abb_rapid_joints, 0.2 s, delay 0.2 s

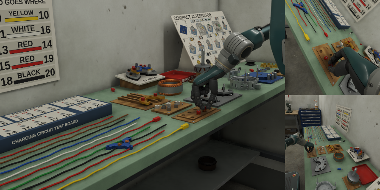R joints 78 66 -106 132 38 -48 54, 414 -126 23, -1 0 -100, 86 51 -1, 5, tips 15 36 124, 24 53 125, 6 58 125, -10 40 59, -21 40 53. Torso joints 710. Base. Camera -178 815 368, 66 -71 -27, -74 -67 -4
MoveAbsJ [78.5,66.4,-106.2,132.4,37.8,-48.4,54.5], vmax, fine, tool0;
g_MoveTo 4.9;
Set_thumb [15.3,36.0,124.2];
Set_index [23.9,53.5,125.3];
Set_middle [6.3,58.3,125.5];
Set_ring [-9.6,40.2,59.0];
Set_little [-21.2,39.6,53.5];
Set_torso [709.9];
Set_base [0.0,0.0,0.0];

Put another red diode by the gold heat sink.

MoveAbsJ [85.1,61.6,-103.8,127.1,47.9,-51.3,52.4], vmax, fine, tool0;
g_MoveTo 0.0;
Set_thumb [15.4,44.1,122.1];
Set_index [23.0,49.9,124.1];
Set_middle [6.1,53.3,123.4];
Set_ring [-10.6,41.9,56.7];
Set_little [-21.4,41.3,51.4];
Set_torso [708.2];
